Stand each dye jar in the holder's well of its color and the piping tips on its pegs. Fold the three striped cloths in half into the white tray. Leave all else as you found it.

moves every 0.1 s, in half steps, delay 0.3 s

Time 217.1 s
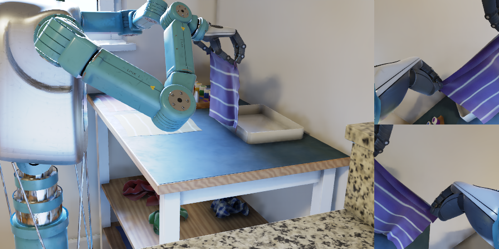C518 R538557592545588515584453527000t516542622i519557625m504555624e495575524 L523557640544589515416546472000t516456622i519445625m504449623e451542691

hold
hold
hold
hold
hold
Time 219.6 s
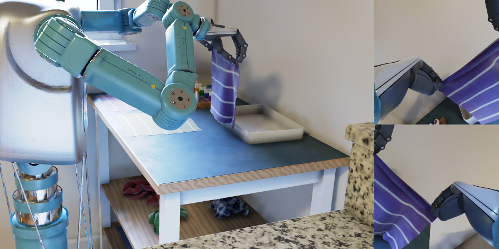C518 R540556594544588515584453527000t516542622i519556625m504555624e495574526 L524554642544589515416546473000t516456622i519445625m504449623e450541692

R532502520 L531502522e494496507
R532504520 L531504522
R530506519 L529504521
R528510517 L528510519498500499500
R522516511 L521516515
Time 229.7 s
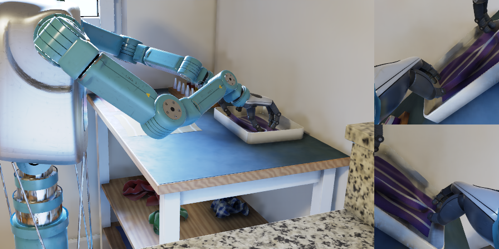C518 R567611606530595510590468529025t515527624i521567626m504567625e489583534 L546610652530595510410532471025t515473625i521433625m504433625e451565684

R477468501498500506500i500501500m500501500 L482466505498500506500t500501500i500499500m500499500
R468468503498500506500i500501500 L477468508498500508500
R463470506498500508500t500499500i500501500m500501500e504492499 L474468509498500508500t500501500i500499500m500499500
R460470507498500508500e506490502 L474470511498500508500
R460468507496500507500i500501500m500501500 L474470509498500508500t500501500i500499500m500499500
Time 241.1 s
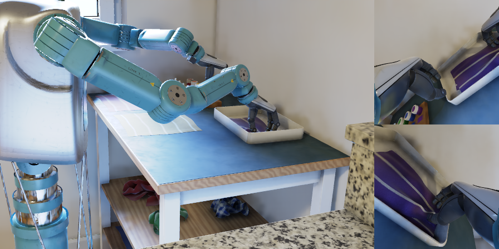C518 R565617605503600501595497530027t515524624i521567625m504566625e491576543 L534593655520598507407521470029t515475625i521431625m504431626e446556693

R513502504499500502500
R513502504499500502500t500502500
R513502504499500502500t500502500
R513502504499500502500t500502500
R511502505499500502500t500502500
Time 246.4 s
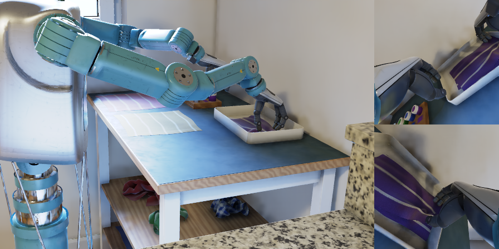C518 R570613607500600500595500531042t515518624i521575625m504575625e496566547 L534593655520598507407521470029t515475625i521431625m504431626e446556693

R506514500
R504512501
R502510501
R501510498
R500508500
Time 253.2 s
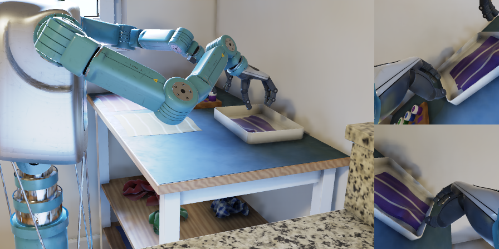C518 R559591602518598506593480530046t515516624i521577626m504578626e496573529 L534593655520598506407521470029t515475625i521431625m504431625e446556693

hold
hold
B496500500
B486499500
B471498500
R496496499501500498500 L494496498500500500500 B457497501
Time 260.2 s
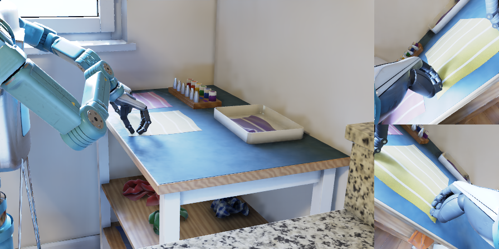C518 R463619612503600501596497529013t515535623i521562625m504563624e438592533 L447619660503600501407504464000t517455619i521445622m504441622e368558698

Rt501506499i500496499
Rt501512496i500492497m500496498 Lt499505502i501498501m500500501
Rt502515495i499490497m500494498
Rt502517493i499489496m500493498 Li500501500
Rt502513494m500495498 Lt501492498i499505498m500502499
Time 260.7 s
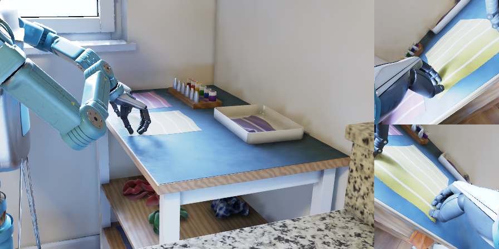C518 R463619612503600501596497529008t515538623i521560624m504562625e438592533 L447619660504600501407504464011t516464623i521439625m504438625e368558698

Rt502512494i500490496m500496499 Lt502483494i499511496m500506497
Rt500489504i501505502m500504503 Lt502479491i499513495m501507497
Rt500496502i500501500m500503502 Lt502483492i500510496
Rt500491504i500503502m500502502 Li500510496m500503499
Rt500499502i500500501m500497501
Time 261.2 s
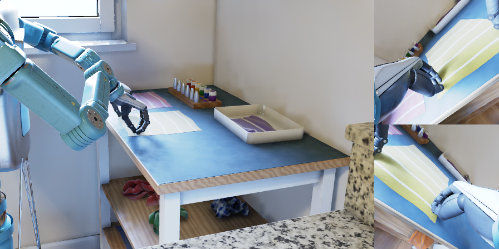C518 R463619612503600501596497529000t516547620i521556623m504555622e438592533 L447619660503600501407504464000t516455621i521445623m504443623e367558698

Ri500499501 Lt500507504i500498502m499499503
Rt500501502i500497501m500496501 Lm500500503
Rt500502501i500496500m500495500 Lt499504504i500500502m500501502
Rt500503501i500495500m500494500 Lt500500502i500502501m500503501
Rt500504500i500494500m500494500 Lt500498501i500504500m500504500
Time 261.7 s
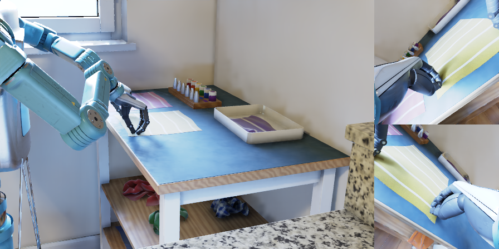C518 R463619612503600501596497529000t516542624i521557625m504555625e438592533 L447619660503600501407504464000t515456622i521445624m504446624e367558698

Rt500504499i500494499m500494499 Lt500496500i500505500m500505500
Rt500504499i500493498m500498499 Lt500495500i500505500m500505500
Rt501514496i499491497m501495497 Li500506499m500504500
Rt502524491i498486494m501492495 Lt500494498i499506498m500503499
Rt503531486i498481491m501490494 Lt502481493i498514494m501508496
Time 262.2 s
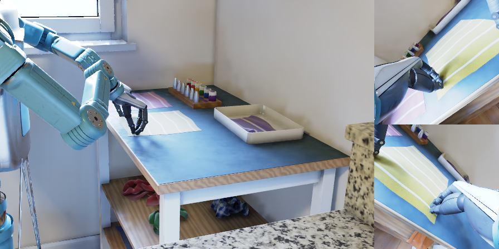C518 R463619612503600501596497529000t515543625i521553626m504550627e438591533 L447619660504600501407504464000t515457625i522447626m504450626e368558698

Lt503472488i497519491m501510494
Rm501492496 Lt504471487i497521491m501510495
hold
hold
Lt504473488
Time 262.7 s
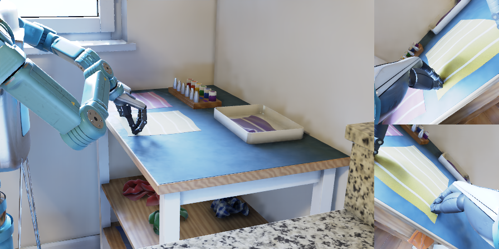C518 R463619612503600501595497530000t514547624i520553626m504548624e438592533 L447619660504600501407504464000t514454625i522449626m503455624e368558698

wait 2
R502498499 L500498500
R502494499t504527488 L500494500
R502494501t503518492i500485493m500496497 L502492501t503481492i497513494m500503497
R500494500t501507497i500491497m499500499 Lt501492497i498507497m499500499
Rt500491500i501503500m499509501 L500498500t500508500i500495500m500490501
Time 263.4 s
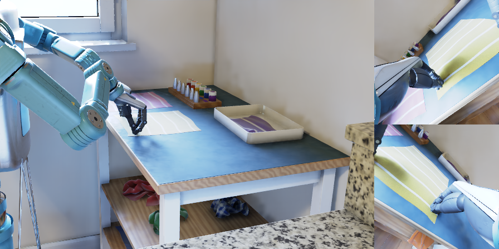C518 R463619612503600501596497529000t515547625i520554626m505547625e438591533 L447619660503600501407504464000t515453625i522450626m505455625e367558698

Rt500496500i500498499m499503501 L500498500t501503500i501503499m499496501
R502500501t500492500i500503499m500507501 L502498501t500508500i500497499m500491501
Rt500497500i500501499m500502500 Lt500505500i499500499m500496501
R502500501t500493500i500507500m500507500 Lt500508500i500493500m500492500
R502500499501500498500t500498500i500502500m500502500 Lt500502500i500498500m500498500
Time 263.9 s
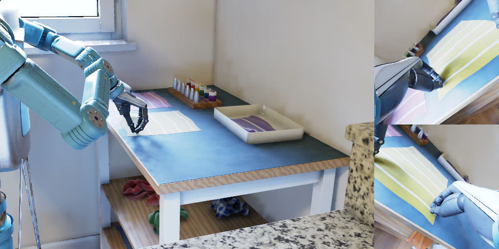C518 R463618612503600501596497529000t515541625i521554626m504553625e438591534 L447618660503600501407504464000t515457624i522446626m504450625e368557698

Rt500493500i500506500m500507500 L502500501501500498500t500507500i500494500m500493500
Rt501498500i500502500m500502500 Lt500503500i500498500m500497500
Rt501493500i500507500m500507500 Lt500508500i500493500m500492500
R500500500t500498500i500502500m500502500 Lt500502500i500498500m500498500
Rt500493500i500506500m500507500 L502500501t500507500i500494500m500494500
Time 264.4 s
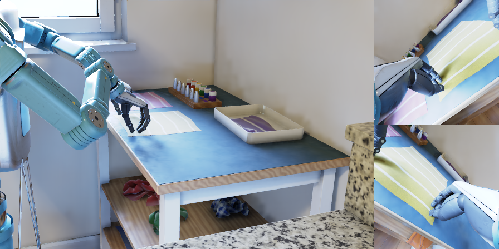C518 R464618612504600501596496529010t515534625i521560625m504560625e438591533 L448617660504600501407504464009t515465624i521441625m504441625e368557698

Rt500498500i500502500m500502500 Lt500502500i500498500m500498500
R502500501t500493500i500507500m500507500 Lt500507500i500493500m500493500
Rt500498500i500502500m500501500 Lt501502500i500498500m500498500
R500502500t500493500i500506500m500506500 L500502500501500498500t501507500i500493500m500494500
R500504500501500498500t500491500i500508500m500508500 L500504500t500509500i500491500m500491500
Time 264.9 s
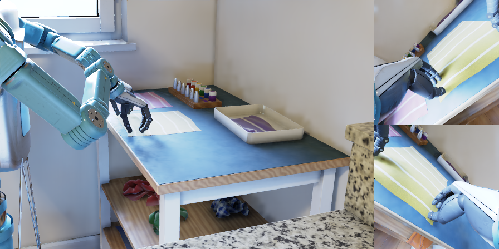C518 R464618612504600501596496529023t515528625i521566625m504566625e439591533 L448617660504600502407505464022t515472624i521435625m504434625e368557698

R500508500 L500508500m500492500
R500508500 L500508500t500505500
R501508498 L500508500
R501508498 L500508500
hold
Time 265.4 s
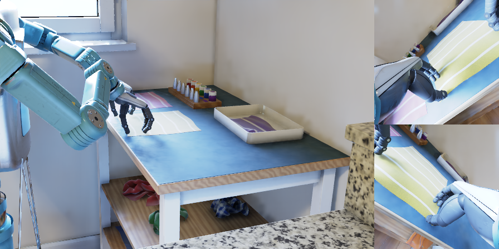C518 R464619612504600501595495529043t515518625i521576625m504576625e438592533 L448618660505600502407505464043t515482624i521424625m504424625e368558698

R500508500
Lt501501500
Lt501502500
Rt500498500
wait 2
R500510500t500502500i500499500m500499500 L500510500t501498501i500502500m500501500
R498512499t501507499i500496499m500497499 Lt501490499i500507499m500503499
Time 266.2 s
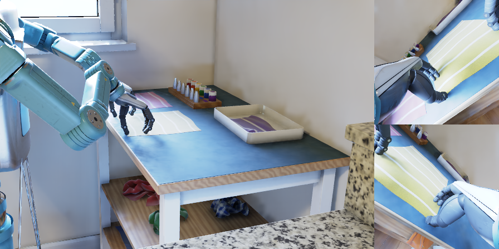C518 R464619612504600502595496529044t515517624i521577625m504577625e438592533 L448619660505600502407505464045t515483624i521423625m504423625e368558698

Rt501516498i500491499m500495499 L499512502t502480497i499513498m500506499
Rt502524495i500486497m500492498 Lt503473493i499516496m500509498
Rt503524494i500487497m500493498 L503512503t503475494
Rt502516496i500493499m500494499 Lt500506502i501493502m500499501
Rt499485504i500509503m500504502 Lt498519505i501488504m500495503
Rt498479505i500513503m500506503 Lt498522505i501486504
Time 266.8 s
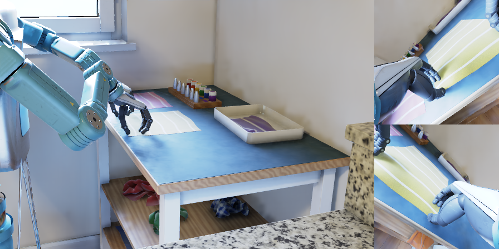C518 R463620612504600502595496530015t516536621i521563622m504569623e438592533 L448620660505600502407505464010t517461620i520440622m504432623e368558698

Rt499482504i500514503m500507503 Lt498521503i501490502m500496502
Rt499484503i500509501 Lt498520502m500497501
Rt499483503i500504501 Lt499520502
Ri500500501m500502502 Lt499517502i500501500m500501500
Rt498484503i500496500m500500501 Li499504499
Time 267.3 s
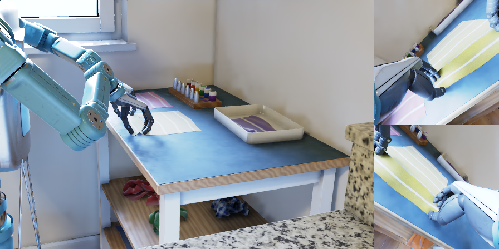C518 R464619612505600502596495529027t516531622i521574626m504572625e438592533 L449619660506600502407506464032t515473623i522425626m504427626e368558698

Rt499491502i500495499m500497500 Lt499507502i499507499m500504500
Rt499499501i500494499m500497499 Lt499500500m500502499
Rt500507498i500490498m500494498 Lt501490498i500509498m500505498
R496512499t501513496i500488497m500493497 Lt502481495i500513496m500507497
Rt501508498i500492498m500495498 Lt502482495i500512497m500507498
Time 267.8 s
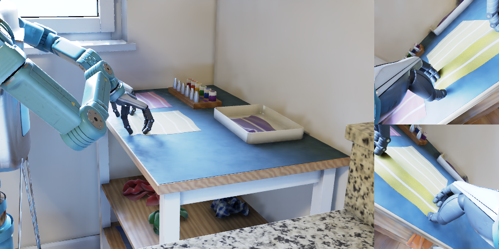C518 R464619612505600502596495529027t516529624i521571626m504571626e438592533 L449619660506600502407506464030t515475624i521430625m504430626e368558698

Rt500503500i500499500m500498500 Lt501486496i500506498m500504499
Rt500499501i500503501m500500501 Lt499514504i500490503m500496502
Rt500498501 Lt498519505i500487504m500493503
Ri500502501 Lt498521505i500486504m500493503
Rt500498501i500502501 Lt498520503i500491502m500495502
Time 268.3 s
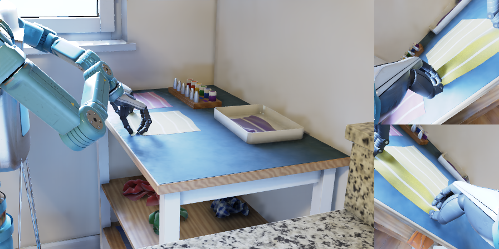C518 R463619612504600502595496530015t515534622i521562624m504565624e438592533 L448620660505600502407506464008t516461621i521441623m504436623e368558698

Rt500497501 Lt498519502m500497501
Lt498519502i500502499
Ri500501500 Lt498518502i500505499
Rt500497501 L494508498t498517502
R501512498t500496502m500500501 L494504500t499518501i500501499m500500499
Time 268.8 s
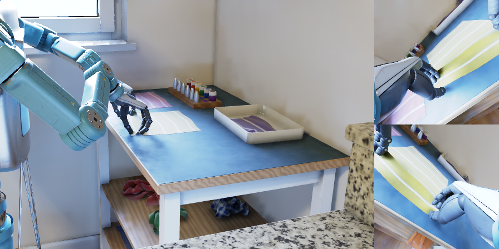C518 R463619612504600502595495529017t515532623i521565625m504565625e438592533 L449619660506600502407506464029t515472624i521427626m504429626e368558698

Rt500499501i500499500 L499502502t499517501i500499500
Rt500503499i500496499m500499499 L507500504499502504500t499513500i500498500
Rt501511497i500491498m500496498 L515500505t499509500i500497500m500498500
Rt502516495i499489497m500494498 L519500508501502502500t500501500i500497500
Rt502520493i499488496m500493498 L515502507501502502500t501491499m500498500
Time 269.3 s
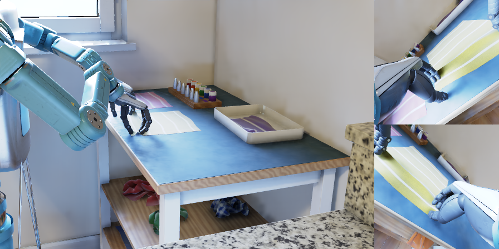C518 R463619612504600502595495529017t515533623i521564625m504565625e438592533 L449618661504600501407504464044t514489625i521430625m504429625e368558698

Rt502518493i499491497m500494498 L511504505499502502500t501488499
R502508499t502514494i500492497 L506506502
Rm500496499 L502506501
Rt502514494i500491497 L500508500t500498500
Rt502515495i500490497m501496500 L500512500t500497500i500499500
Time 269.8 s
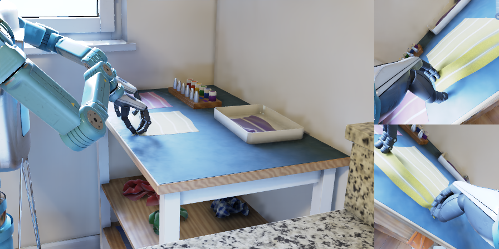C518 R463620612504600502595495530000t516542621i520555623m504558622e438592533 L452619662502600501406503466040t515482624i521427625m504427625e370558697

Rt501515494 Lm500499500
Rt501516494i499489496m500496499 Lt501497500
Rt501517493i499488495m500495498 Lt501497500
Lt501496500
R502510499 L502512501
Rm500495499 Li501499500
hold
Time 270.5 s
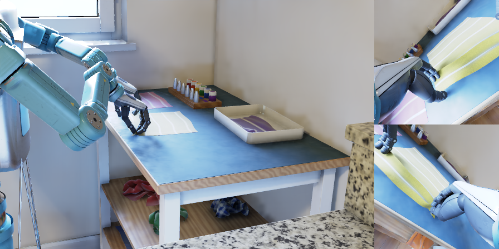C518 R463620612505600502595495530000t516543621i521556624m504556623e438592533 L452619662502600501406502466039t515481624i521427625m504427625e370558697

Ri498487495 Lt502495500
hold
Rt501517492
hold
Rt502518492 Lt502494500i499500500
Lt501497500
Lt501492499i499504500m500502500
Ri499486495m501495498 L503514503t502486497i500508499m500504499
Lt503478495i500513497m500507498
Lt503472492i500514496m500508498
Lt503475493
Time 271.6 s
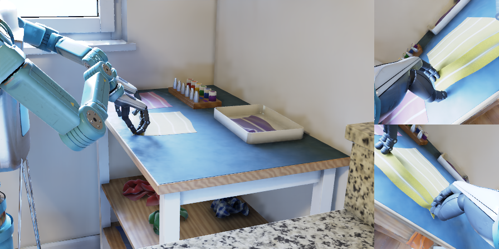C518 R463619612505600502595495529000t516543622i521555624m504554624e438592533 L452619661502600501406502466037t514481624i521430625m504428625e370558697

Rt502519492 Lt501491498i500503500
Lt499505503i500497502m500500502
Lt499508504i500496502
Ri499486494 Lt499507503
Lt500505502m500500501
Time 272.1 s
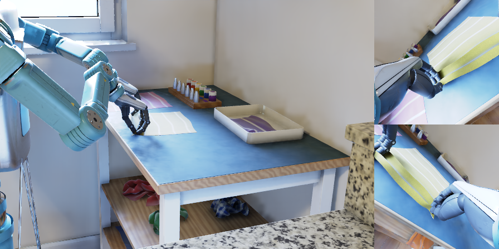C518 R464619612505600502595495529000t516543622i521555624m505554624e438592533 L452620662503600501406503466007t516459620i521441623m504435623e370559697

Ri500485494m500494498 Li500498501m500500501
Lt500506502i500497502m500499501
Rt502519491m500494497 Lt499507502
Rt501520491 Lt499508502i500496501m500499501
Lt499505502i500497501m500498501
Lt500501500i501500500m500500501
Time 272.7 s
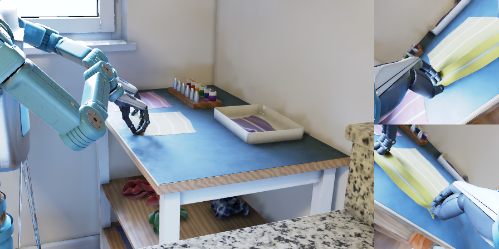C518 R464619612505600502595495529000t517543622i523554625m504553624e438592533 L452619662503600501406504466012t516464623i521439624m504436624e370558697

Lt500497500i500503500m500501500
Lt500496499
Lt500497500
Lt500498500m500501500
Lt500502501i500501500
hold
Lt500503501
Li500499500
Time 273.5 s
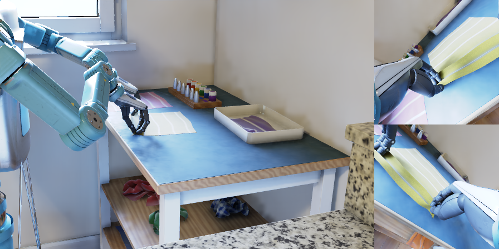C518 R464619612505600502595495529000t517543622i523554625m504553624e438592533 L453619662504600501406504466009t516462623i521439625m504437625e370558697

Lt499504501
hold
L496510499
L494510498i500498501m500500501
Lm500499501
Lt500495499i500504499m500502499
Lt501486495i500509497m500505498
Lt502484494i500511496m500507498
Lt502486494i499512495
Lt502485493i499514495m500505498
hold
